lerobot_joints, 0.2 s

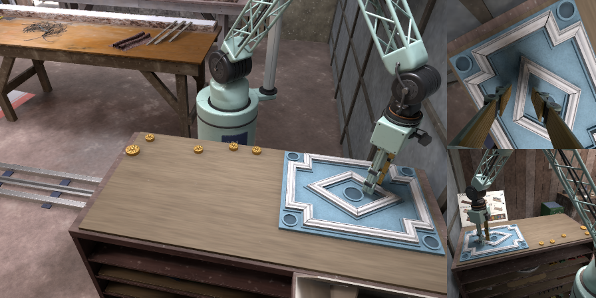R joints -23 31 106 0 43 -6, 698 279 53, 0 0 -100, 49 -87 0, 53. Torso joints 24. Base. Camera 1277 -378 786, -74 21 -64, 26 96 1
{"j1.pos": -22.8, "j2.pos": 30.9, "j3.pos": 106.3, "j4.pos": -0.3, "j5.pos": 42.9, "j6.pos": -6.3, "grip.pos": 30, "t1.pos": 23.8, "forward.pos": 0.0, "left.pos": 0.0, "turn_left.pos": 0.0}

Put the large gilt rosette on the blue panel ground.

{"j1.pos": -22.8, "j2.pos": 30.9, "j3.pos": 106.3, "j4.pos": -0.3, "j5.pos": 42.9, "j6.pos": -6.3, "grip.pos": 33, "t1.pos": 23.8, "forward.pos": -0.1, "left.pos": -0.2, "turn_left.pos": 0.0}
